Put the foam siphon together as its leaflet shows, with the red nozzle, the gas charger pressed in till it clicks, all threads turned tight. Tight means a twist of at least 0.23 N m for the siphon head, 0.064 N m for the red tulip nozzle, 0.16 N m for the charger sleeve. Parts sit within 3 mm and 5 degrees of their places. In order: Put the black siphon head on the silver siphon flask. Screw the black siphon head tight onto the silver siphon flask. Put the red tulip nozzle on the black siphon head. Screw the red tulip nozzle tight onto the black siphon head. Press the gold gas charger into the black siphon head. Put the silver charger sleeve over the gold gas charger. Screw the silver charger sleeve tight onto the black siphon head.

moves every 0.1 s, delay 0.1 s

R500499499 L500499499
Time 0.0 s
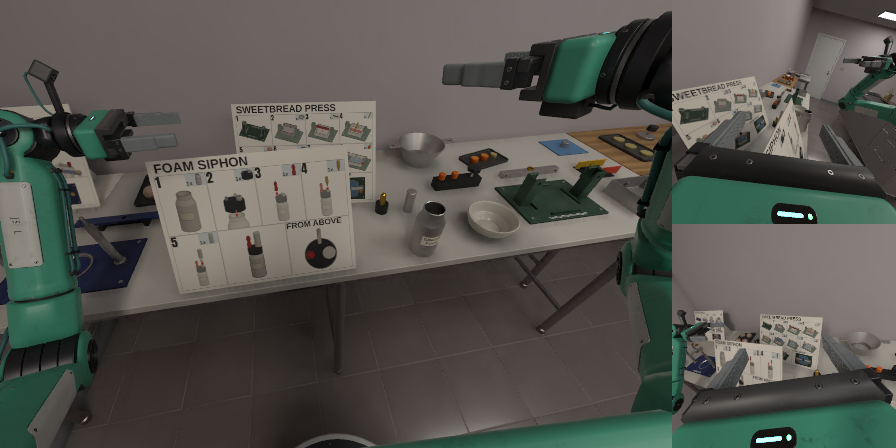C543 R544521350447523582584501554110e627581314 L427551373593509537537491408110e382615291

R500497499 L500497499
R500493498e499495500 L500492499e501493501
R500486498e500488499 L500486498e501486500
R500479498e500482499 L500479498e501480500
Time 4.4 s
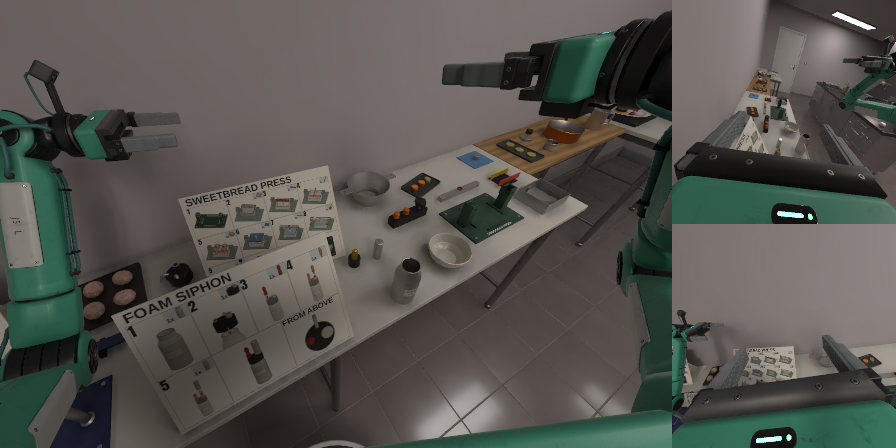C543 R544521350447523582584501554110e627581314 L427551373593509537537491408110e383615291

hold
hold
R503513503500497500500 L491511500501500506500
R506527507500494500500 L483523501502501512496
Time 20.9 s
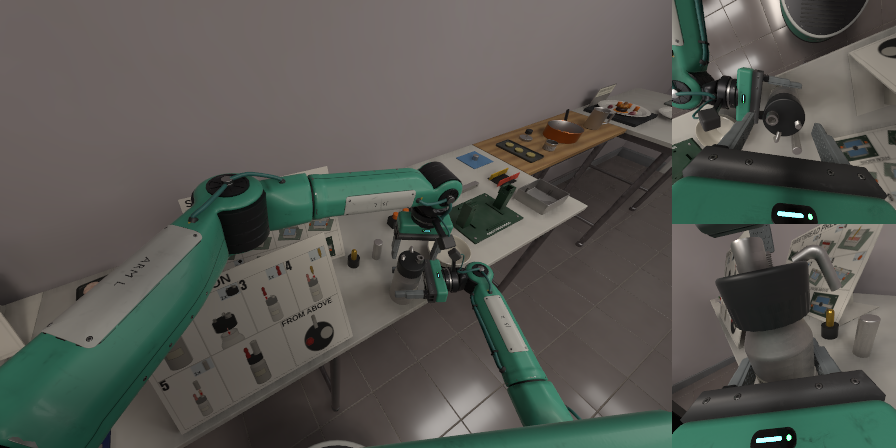C543 R540658359401516506506500600069e596646264 L548628359500600500400500495085e460563329

L499499499500448499500
L499499498500447500500
L499499498500447500500
L499498499500448500500
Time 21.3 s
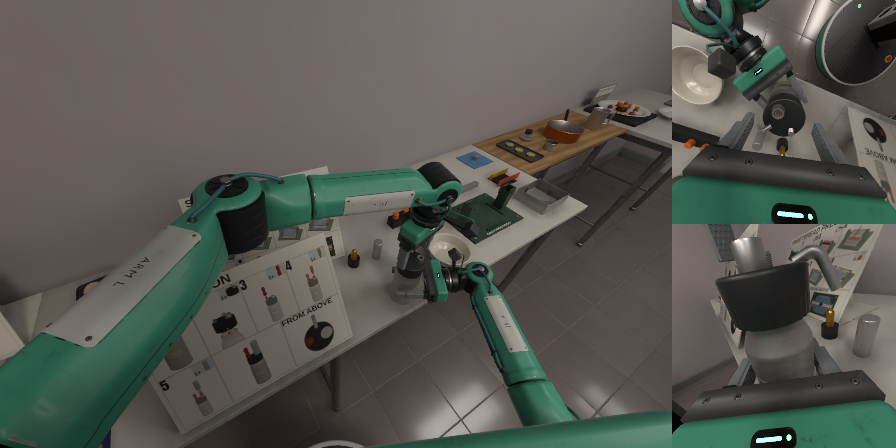C543 R540658359401516506506500600069e596646264 L548628359500600500432500427085e460564329

L499498499500448499500
L499498499501448499500
L499499499501448500500
L499499498500448500500
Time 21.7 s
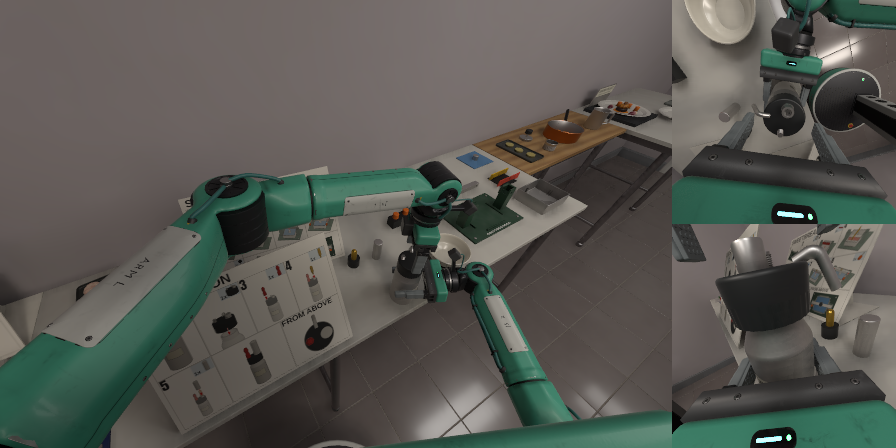C543 R540658359401516506506500600069e596646264 L548628359500600500502500400085e459564329

L499499498500448499500
L499498499501448499500
L499498499500448500500
L499499498500448500500
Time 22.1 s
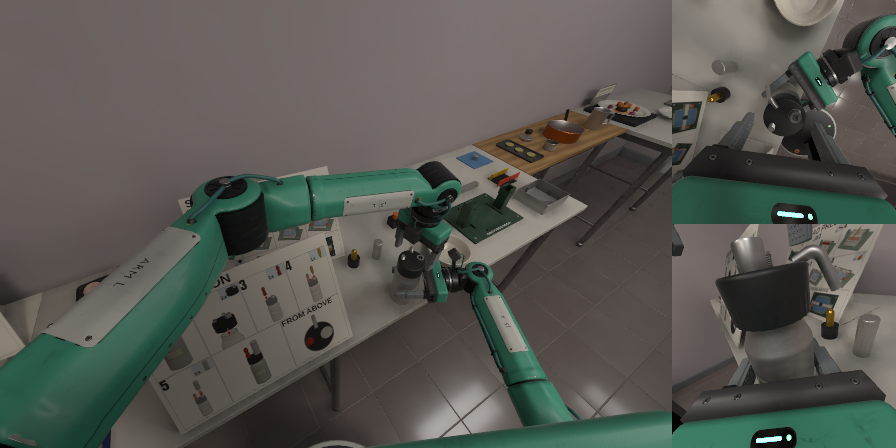C543 R540658359401516506506500600069e596646264 L548628359500600500571500429085e459564329

L499499498500448500500
L499499499501447500500
L499498499500448500500
L499498499500448500500
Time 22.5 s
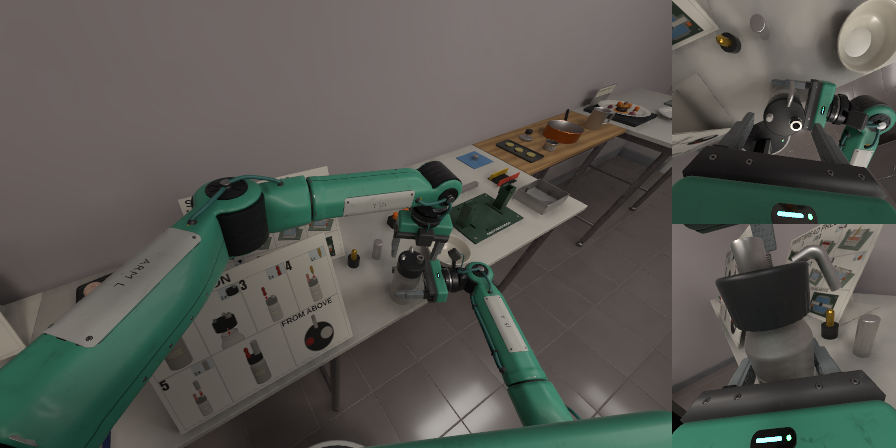C543 R540658359401516506506500600069e596646264 L548628359500600500600500498085e459565329

L499508499500455500500
L499525498501468500500
L499529498500482500500
L499516499500492499500
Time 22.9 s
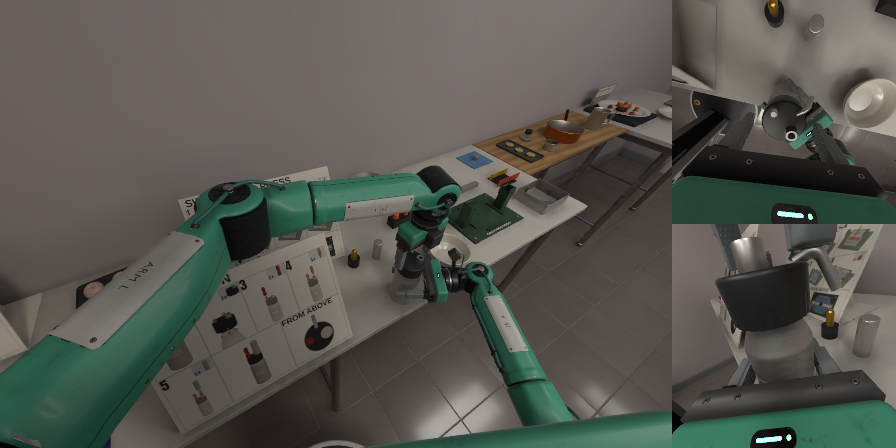C543 R540658359401516506506500600069e596646264 L548633359500600500582500558085e460568328

hold
hold
L499498499500501500472
hold
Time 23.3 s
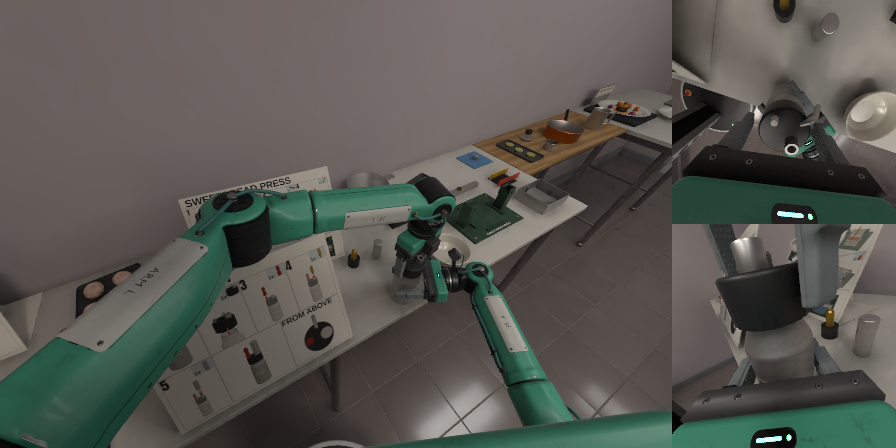C543 R540658359401516506506500600069e596646264 L548637359500600500577500564085e460571328

hold
hold
L499499498500512500500
L499499498500533500500
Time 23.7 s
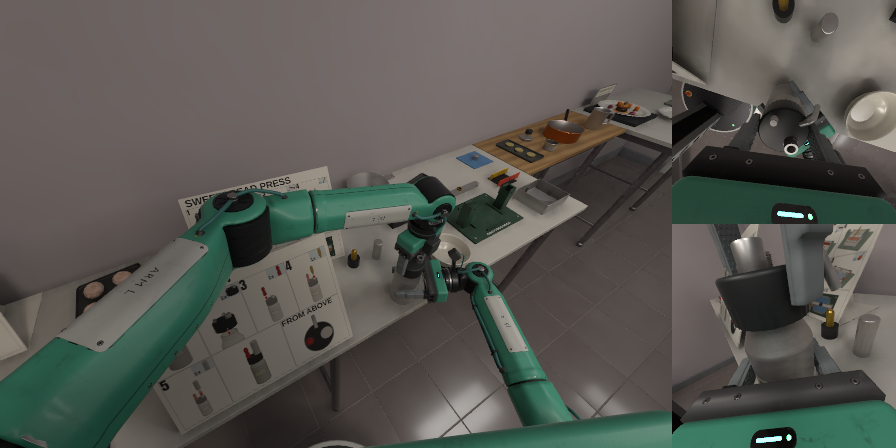C543 R539658359401516506506500600069e596646264 L548637359500600500578500563068e460570328

L499499498500549500500
L499499498500555500500
L499499498500556501500
L498499498500556501500e501502499
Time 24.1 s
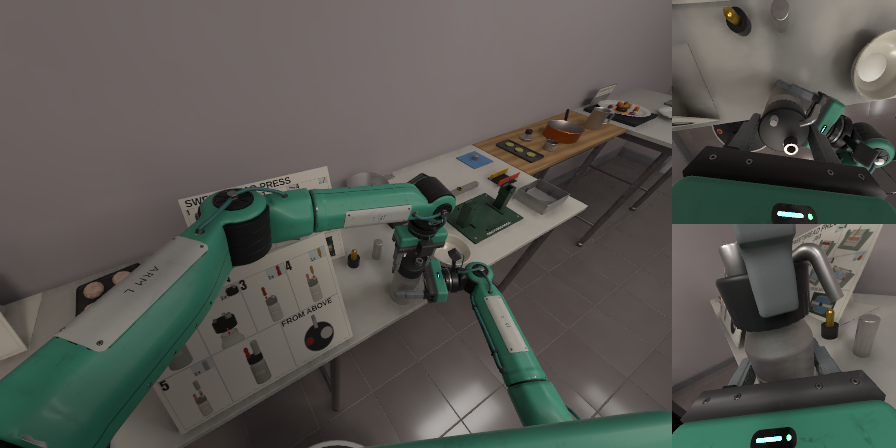C543 R539658359401516506506500600069e596646264 L548637359500600500600500507068e460569328

L498499499500555500500
L498499499500556501500
L498499499500556501500
L498499499500555501500
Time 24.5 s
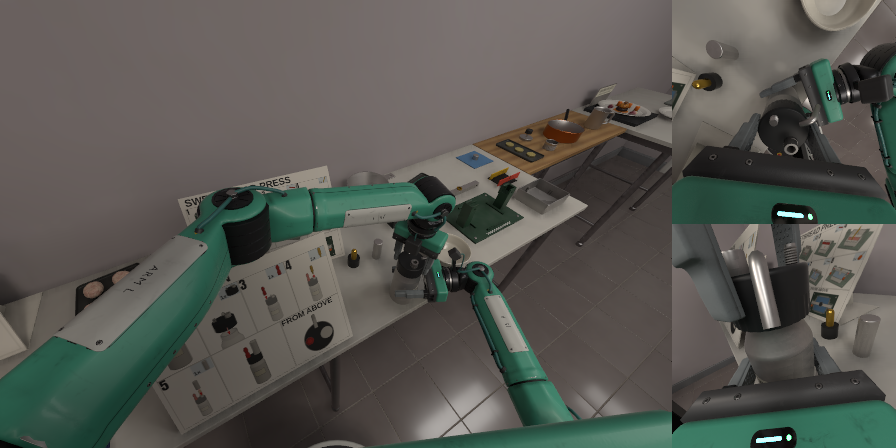C543 R539658359401516506506500600069e596646264 L548637359500600500573499432068e460569328

L498499499500556501500
L498499499501556501500
L498499499501556500500
L498499499500555500500
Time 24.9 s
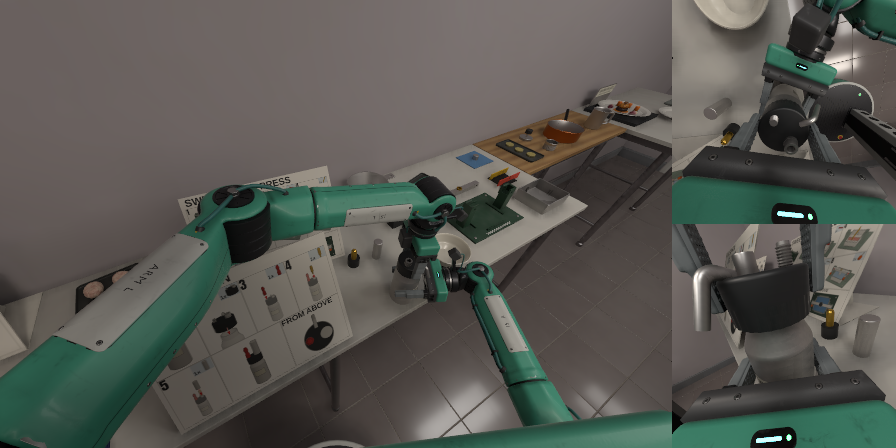C543 R539658359401516506506500600069e596646264 L548637359500600500500500400068e460568328

L498499499500555501500
L498499499501555501500
L498499499501556501500
L498499499500556500500
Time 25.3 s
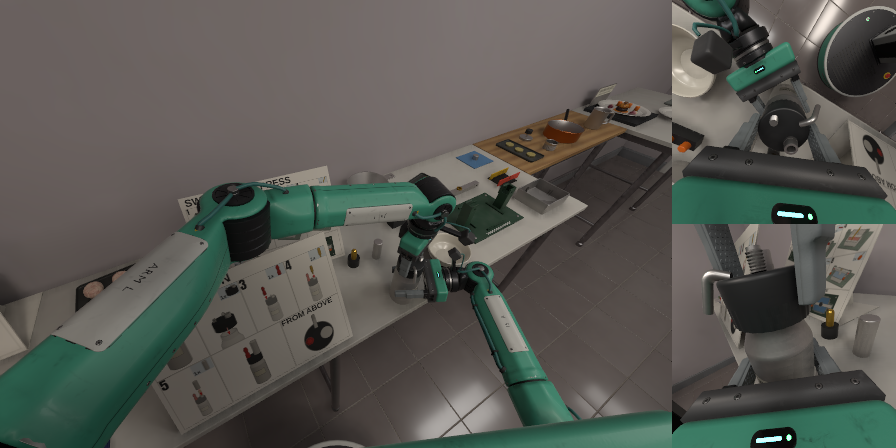C543 R539658359401516506506500600069e596646264 L548637359500600500428500431068e460567328

L498499500500555500500
L498499499500556501500
L499499499500556501500
L499499499500555501500
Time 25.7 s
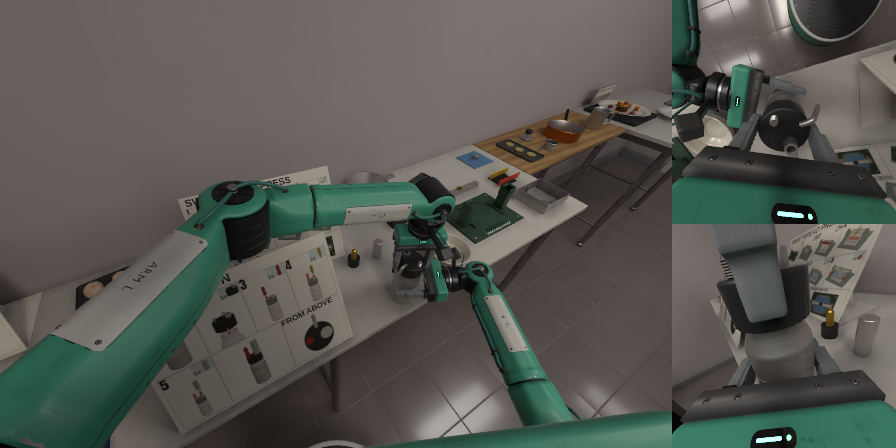C543 R539658359401516506506500600069e596646264 L548637359500600500400500506068e460566328

L498499499500555501500
L498499499500556501500
L499499499500544501500
L499499499501522500500
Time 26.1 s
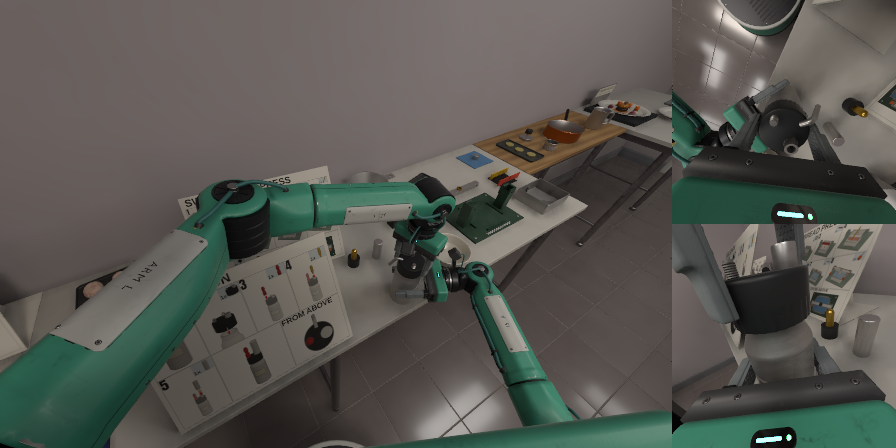C543 R539658359401516506506500600069e596646264 L548637359500600500435500576068e460566328

hold
hold
hold
L499499499500500500517
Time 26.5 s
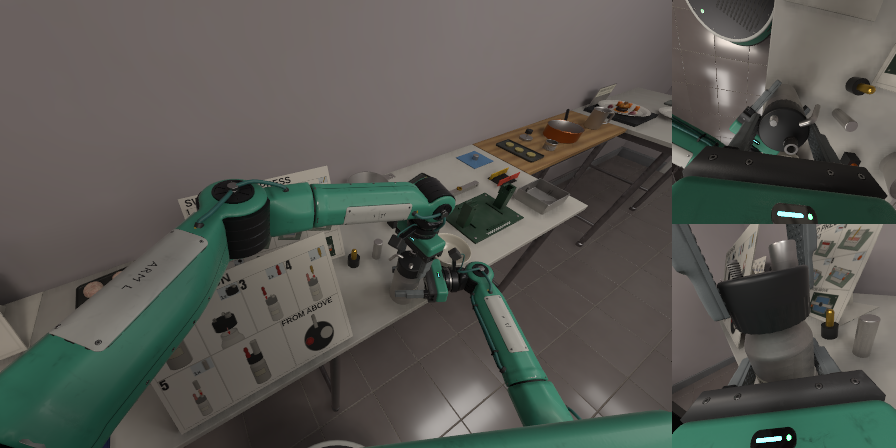C543 R540658359401516506506500600069e596646264 L548637359500600500451500587068e460566328

hold
hold
hold
L499489499501496500500
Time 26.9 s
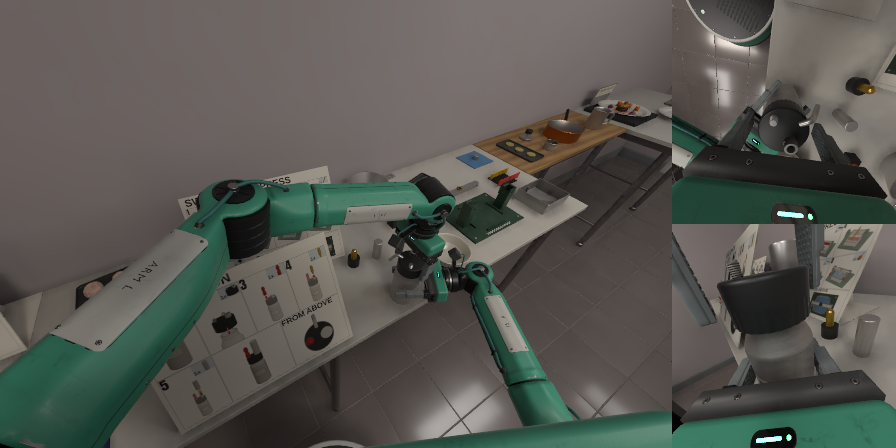C543 R540658359401516506506500600069e596646264 L548637359500600499451501587085e460566328

L499473499501488500500
L499469499500475500500
L499483499500460500500
L499495499500450500500
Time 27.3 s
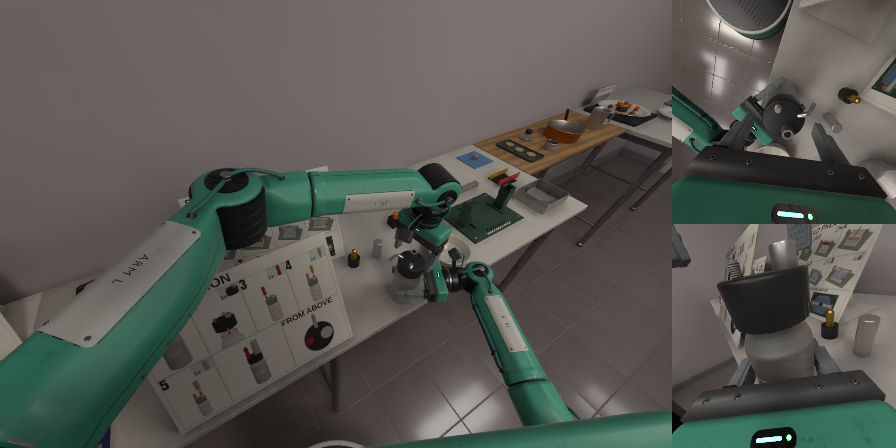C543 R540658359401516506506500600069e596646264 L548628359500600500430500572085e460561329

L499499498500446500500
L499499498500446499500
L499499498500446499500
L499499499500446500500
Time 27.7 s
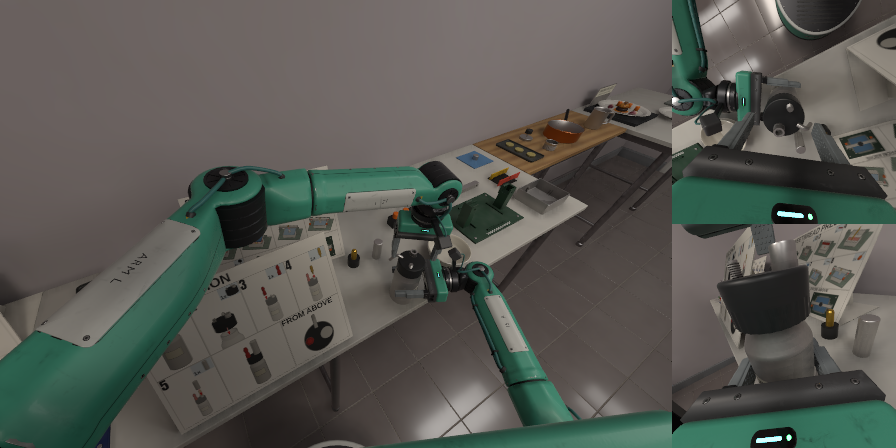C543 R539658359401516506506500600069e596646264 L548628359500600500400500502085e460560329

L499499499500446500500e502505499
L499499499501445500500
L499499499501446499500
L499499499500446499500
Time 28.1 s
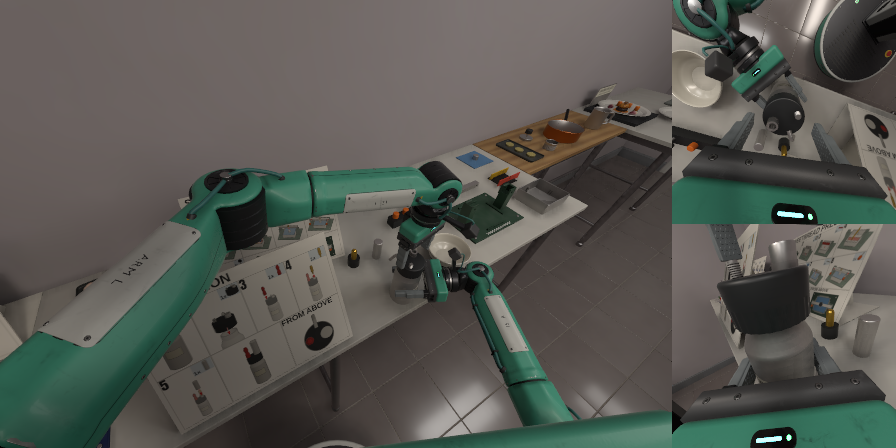C543 R540658359401516506506500600069e596646264 L547628359499600500429500429085e460561329

L499499498500446499500
L499499498500445500500
L499499499500446500500
L499499499500446500500
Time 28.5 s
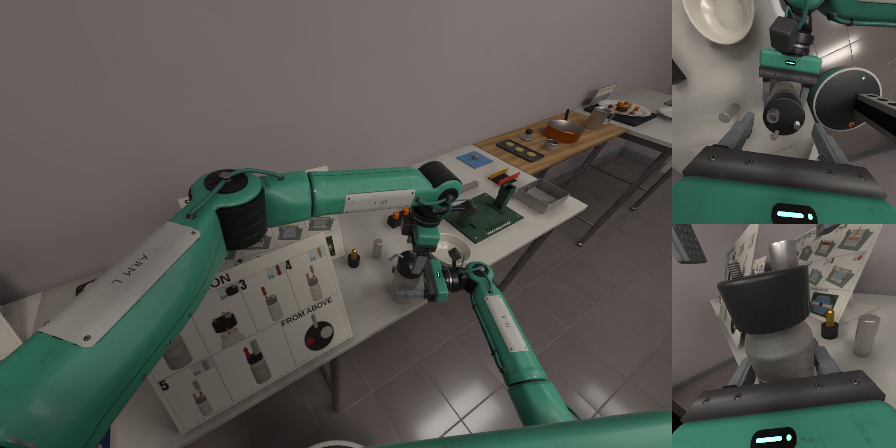C543 R540658359401516506506500600069e596646264 L548628359500600500501500400085e459562329

L499499499501446500500
L499498499501446500500
L499498499501446499500
L499499498500446499500
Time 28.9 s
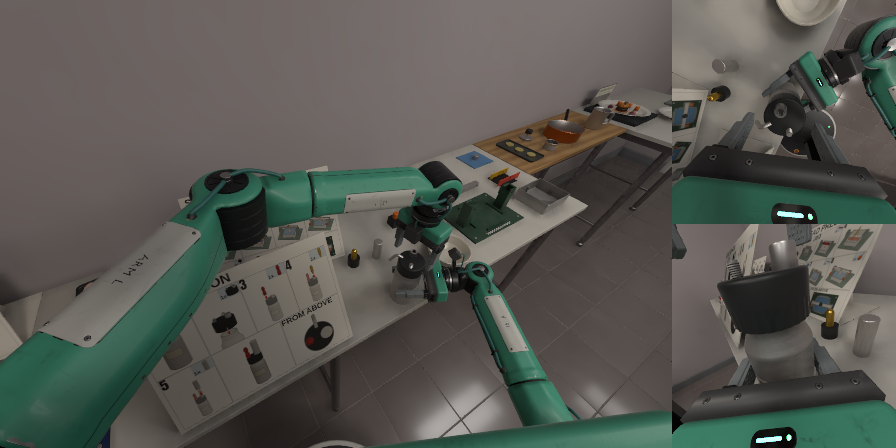C543 R540658359401516506506500600069e596646264 L548628359500600500572500431085e460562329

L499499498500446500500
L499499498500446500500
L500499499501446500500
L499499499500446500500
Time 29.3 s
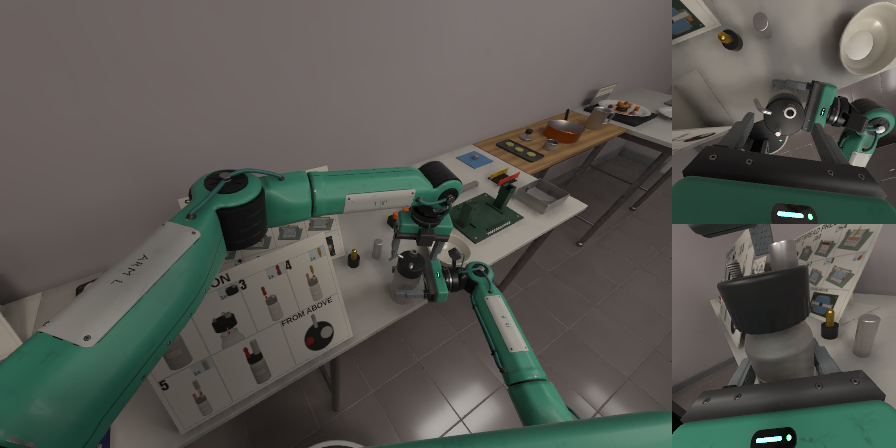C543 R539658359401516506506500600069e596646264 L547628359500600500600500502085e459562329

L499499499500446499500
L499499499500445499500
L499499499500446500500
L499499498500446500500
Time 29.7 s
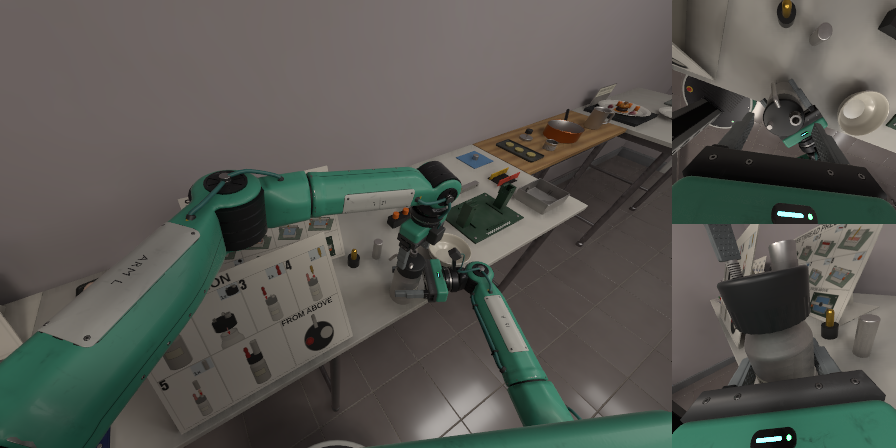C543 R540658359401516506506500600069e596646264 L548628359500600500568500573085e459562329

L499499498500446500500e501505499
L499508499500453500500
L499525499500467500500
L499529498500481500500
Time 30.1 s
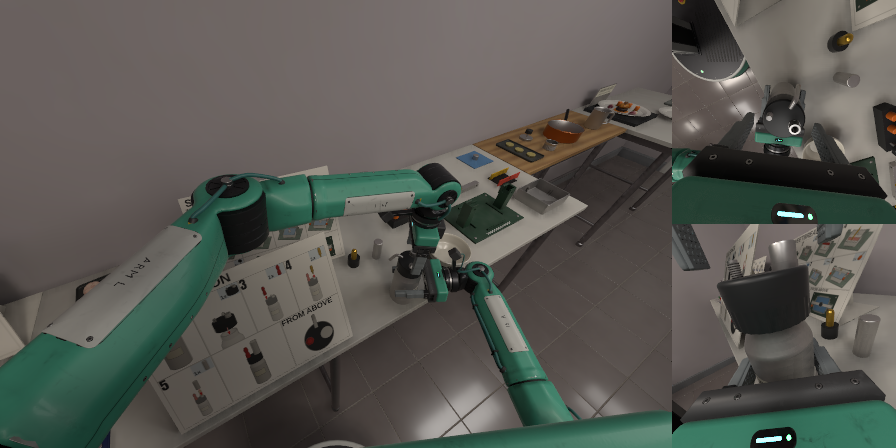C543 R540658359401516506506500600069e596646264 L548631359500600500503500600085e460564329

L498515499
hold
hold
L499499498501500500472
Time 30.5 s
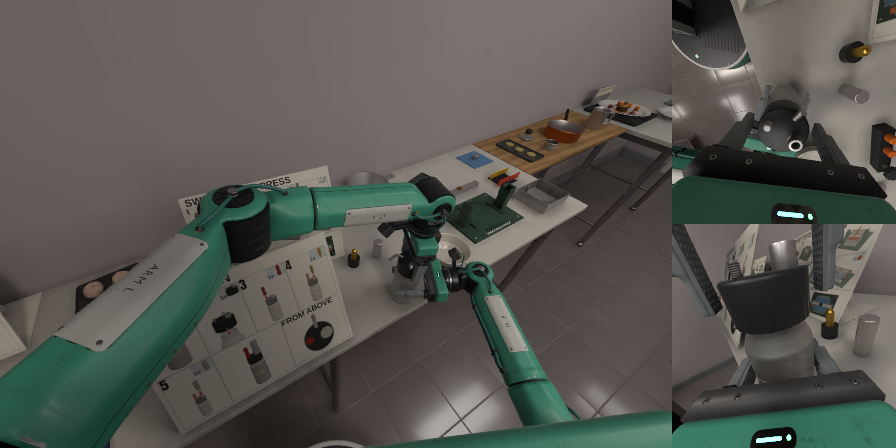C543 R540658359401516506506500600069e596646264 L547637359500600500493500600085e460568328

hold
hold
hold
L499499499500512500500
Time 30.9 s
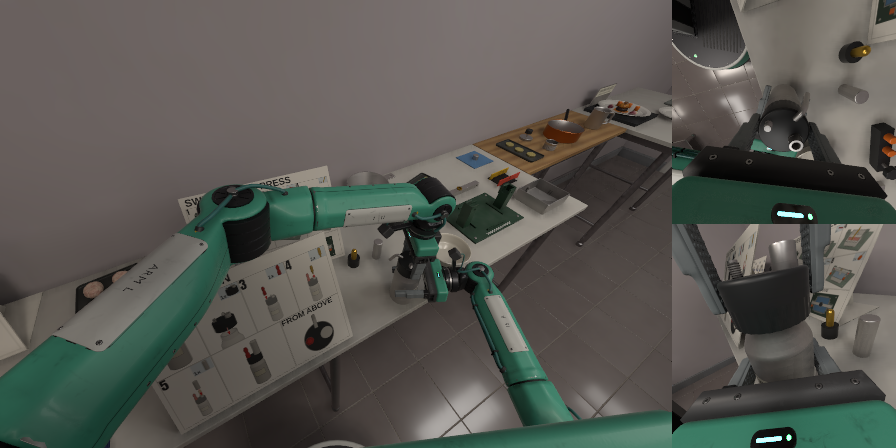C543 R539658359401516506506500600069e596646264 L547637359500600500492500600069e460568328

L499499499500533500500
L499499499500548500500
L499499499500552500500
L499499498500553501500
